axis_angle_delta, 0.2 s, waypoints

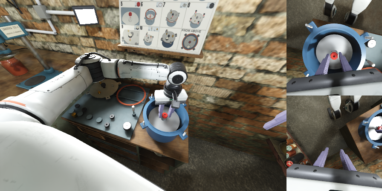R 421 -291 287, 0 0 -100, 51 86 0, 50. L 447 48 125, 1 0 -100, -47 88 0, 39. Base. Head 25 46. Camera 143 34 567, 63 29 -72, 42 -91 0

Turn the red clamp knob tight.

right position: 0.0 0.0 0.0
left position: 0.0 0.0 -0.1; rotation: -0.02 0.01 1.00 28.0
base: 0.0 0.0 0.0
